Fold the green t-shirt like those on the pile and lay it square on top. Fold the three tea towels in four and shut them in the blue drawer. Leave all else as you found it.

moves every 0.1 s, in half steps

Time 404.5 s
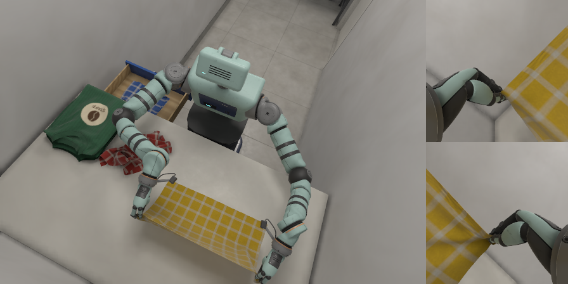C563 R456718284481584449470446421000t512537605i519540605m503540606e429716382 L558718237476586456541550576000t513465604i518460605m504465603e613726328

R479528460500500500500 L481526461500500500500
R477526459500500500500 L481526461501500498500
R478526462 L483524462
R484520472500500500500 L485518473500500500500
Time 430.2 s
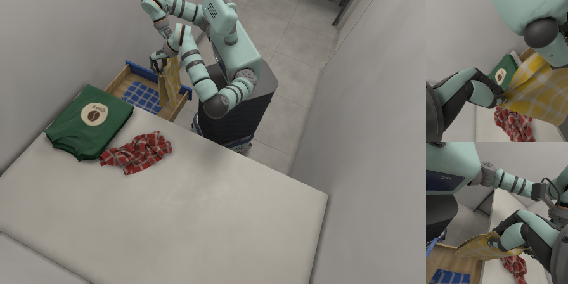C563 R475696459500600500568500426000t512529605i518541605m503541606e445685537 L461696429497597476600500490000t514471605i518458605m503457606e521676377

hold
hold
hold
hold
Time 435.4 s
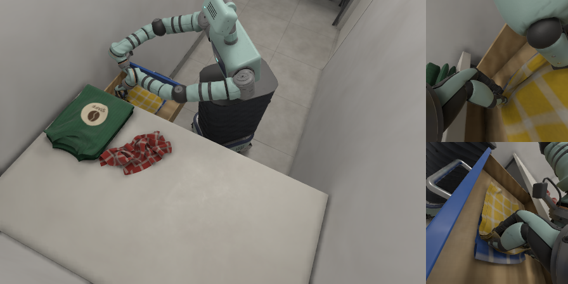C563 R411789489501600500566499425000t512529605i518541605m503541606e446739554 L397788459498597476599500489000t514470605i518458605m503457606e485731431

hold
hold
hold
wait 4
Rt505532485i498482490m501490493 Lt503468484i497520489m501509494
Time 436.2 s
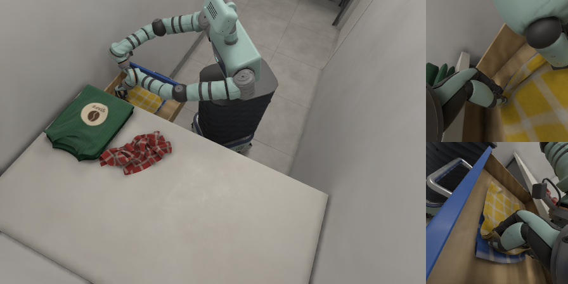C563 R411789489500600500566500425000t512529605i518541605m503541606e446739554 L397789459497597476599500489000t514470605i518458606m504457606e485732431

Rt502512495i499501499m500505498 Lt500488495i499500499m500496498
Rt501494500i500516501m500516499 Lt499507499i500486500m499487499
Rt501489500i500518500 Lt498512500i500482501m498486500
Rt501486501i500517499m500515500 Lt499515500i500483499m499486500
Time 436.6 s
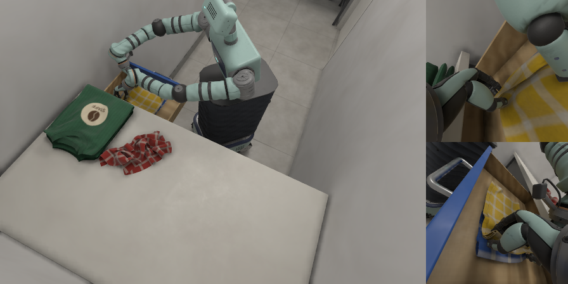C563 R411789489500600500566500425019t512524604i518556606m503556605e446739554 L397789459497597476599500489019t513476604i518444606m503444605e485732431

Rt501491500i500508499m500507500 Lt499510500i500492499m500493500
Rt500497500i500502500m500503500 Lt500503500i500499499m500498500
Rm500499500
R503498499t500501500m500499500 L504496500
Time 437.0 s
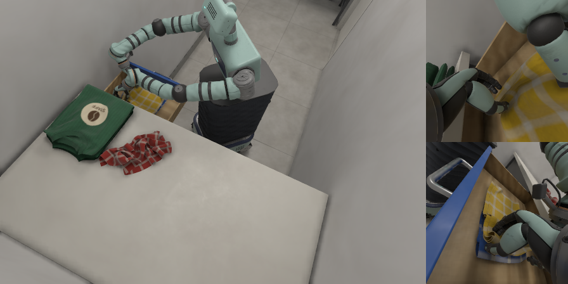C563 R411789489500600500566500425029t513518604i517560605m503560605e446739554 L397789459497597476599500489029t513482604i518440605m503440605e485732431

R500498500i500499500 L503496499t500499500
R499496502 L502494501502500501500
R497494501 L501494503501500503500
R494492503 L496492502500500507500
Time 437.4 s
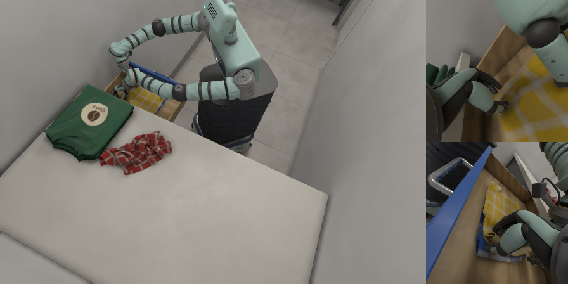C563 R410789489500600500566500425028t513519604i517560605m503560605e446739553 L396789460496597476599501489028t513481604i518440605m503440605e485732432

R491490504 L494490503501500510500
R487486506 L491486504501500510500
R486482508 L490482506501500510500
R486476508 L489476507501500510500
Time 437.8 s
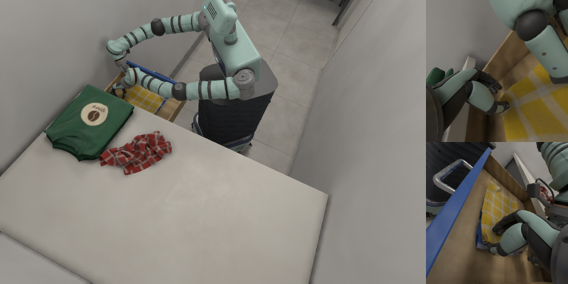C563 R406786491501600500566500425028t513519604i517560605m503560605e445737552 L392786461489597477599509489028t513481604i518440605m503440605e485731434

R490470506 L492470507499500509500
R494462503 L497460505500500507500
R497452501 L503452502501500505500
R506442494 L513442501
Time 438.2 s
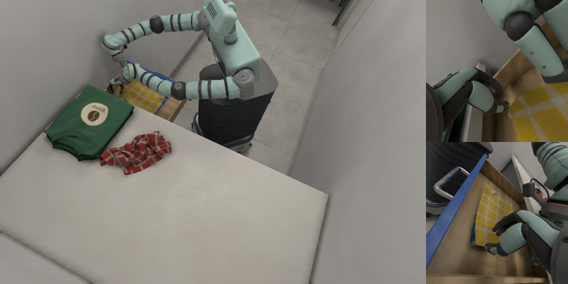C563 R404778491500600500566500425028t513519604i517560605m503560605e444733552 L391778463484596477598514489028t513481604i518440605m503440605e485728432

R515434490 L521434500e498472464
R521428487 L529428498e498466460
R528424484 L535424495499500497500
R530426485 L534426494500500496500
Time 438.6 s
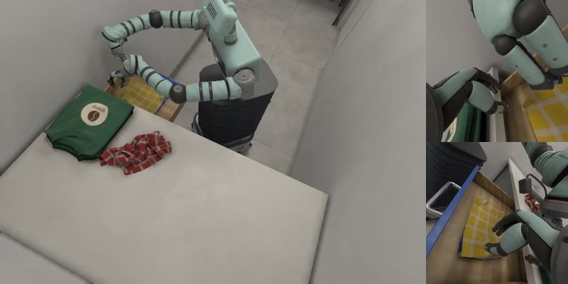C563 R409762488500600500566500425028t513519604i517560605m503560605e442726554 L397762462485596477599513489028t513481604i518440605m503440605e484721422

R528436488 L530434492501500494500
R519458490 L520456493500500496500
R507482495
L503496499
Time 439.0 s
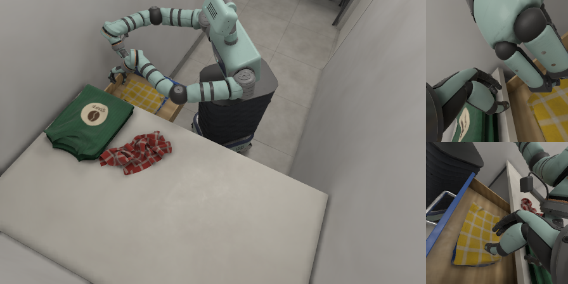C563 R412755487500600500566500425028t513519604i517560605m503560605e442722555 L400755461487596477599511489028t513481604i518440605m503440605e484717418

hold
hold
hold
R505496499
R505496496 L505496496
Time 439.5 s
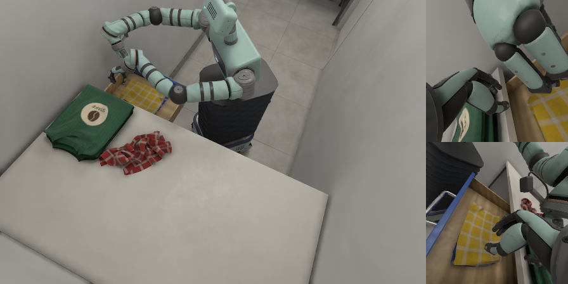C563 R412755487500600500566500425028t513519604i517560605m503560605e442722555 L400755461487596477599511489028t513481604i518440605m503440605e484717418

hold
R504496498 L504496498
L504496498
hold
R503496499499502502500t500498500i500502500m500502500 L505494499t500502500i500498500m500498500
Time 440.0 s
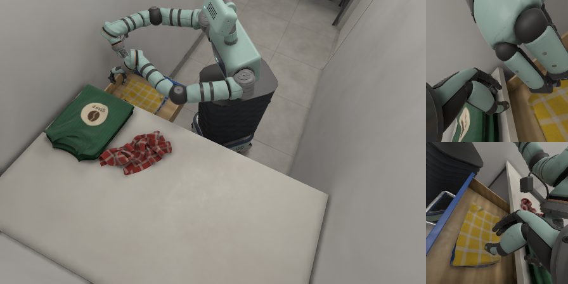C563 R412755486500600500566500425028t513519604i517560605m503560605e442722555 L400755461487596477599511489028t513481604i518440605m503440605e484717418

R503486499499506502500 L509482496508496502500
R504474498500510500500 L514466492515492506500
R503462495500514500500 L521452487521488508500
R500456496500516500500 L525446484525484510500
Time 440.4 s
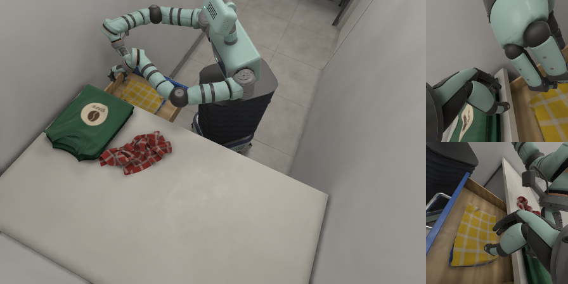C563 R412751486500600500561500420032t513517604i517562605m503562605e442720557 L402749460484598486599515495032t512483604i518438605m503438605e486716412

R499454497500518500500 L526446483526484511500
R502456497500518500500 L527448481527484509500e515488458
R500460496500518500500 L530450480527484509500
R499464497500520500500 L531454479526484511500
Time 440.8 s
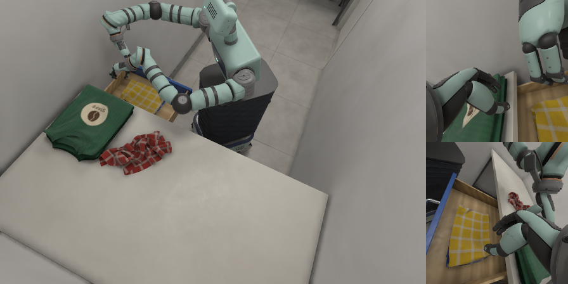C563 R411742485500600500549500413032t513517604i517562605m503562605e442715558 L407738456478597504597522512032t512483604i518438605m503438605e489714402

R502472497500520500500 L532462477526484511500
R500476496500518500500 L532470477526484508500
R499478497500516500500 L533474475527484509500
R500480496500516500500e501486503 L535478472527484509500
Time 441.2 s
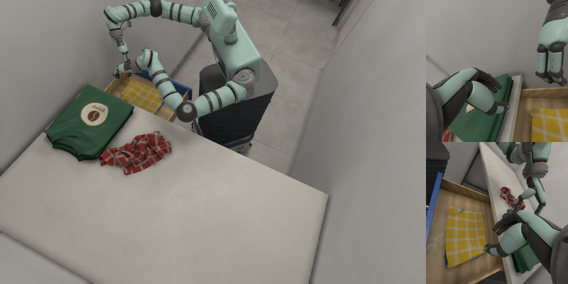C563 R410736485500600500536500407032t513517604i517562605m503562605e442713560 L414731452469593520593525528032t512483604i518438605m503438605e495715392

R500482496500516500500 L535480467526484511500
R499482497500514500500 L533482463526484511500
R499484497500514500500 L533482459527484509500
R499486497499516502500 L534482457527484509500
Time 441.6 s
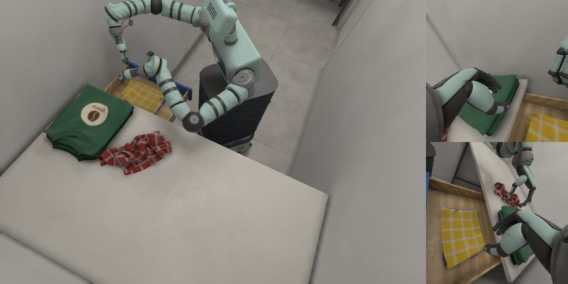C563 R410733484500600500525500403032t513517604i517562605m503562605e443710562 L420727444459584534586524545032t512483604i518438605m503438605e502719383

R501486498499516502500 L534484453525484510500
R499486497500514500500 L534484448525484510500
R499488497500514500500 L534486446527484509500
R499488497500516500500 L533488443527484509500e555514460
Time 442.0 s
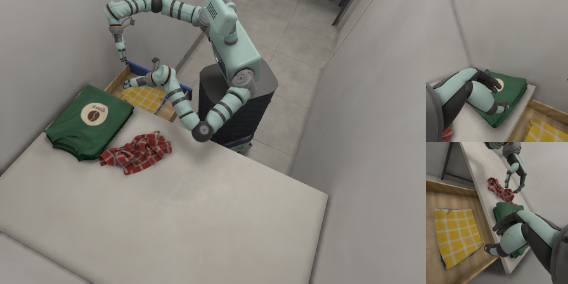C563 R409731483500600500514500401032t513517604i517562605m503562605e443708563 L427724433448573545578519559032t512483604i518438605m503438605e513723373

R499488497500516500500 L533490438526484511500e561512462
R499488497500514500500 L534490437526484511500
R499490497500514500500 L535492435526484511500
R498494499500516500500 L536494433526484511500
